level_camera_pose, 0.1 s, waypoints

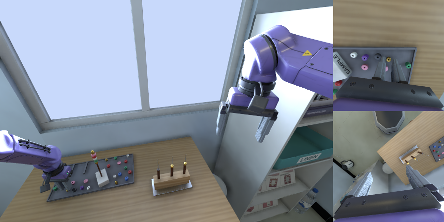R 201 249 301, 0 100 0, -97 0 25, 94. L -488 659 391, 0 100 0, -100 0 -5, 19. Base. Camera 698, 0 51 86, 100 0 0
R550562325500600500403500525094 L378665348500600500400500495019 B500500500

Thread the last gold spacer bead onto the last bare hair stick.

L378669348500600501400500496019
